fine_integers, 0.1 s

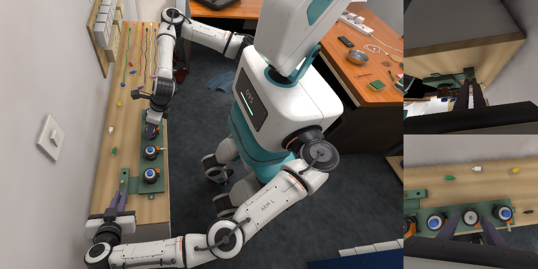R 460 -135 887, 24 -11 -97, -39 -92 1, 60. L 595 110 862, -11 -81 -57, 99 -13 0, 10. Base. Camera 460 404 1617, -23 -53 -82, -96 26 10
45961,-13502,88651,29985,-6077,3935,6033,59474,11013,86168,17691,15456,-9160,1022,0,0,0

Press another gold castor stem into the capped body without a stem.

45946,-13506,88682,29983,-6081,3928,6189,59468,11009,86166,17695,15470,-9154,0,11,0,1
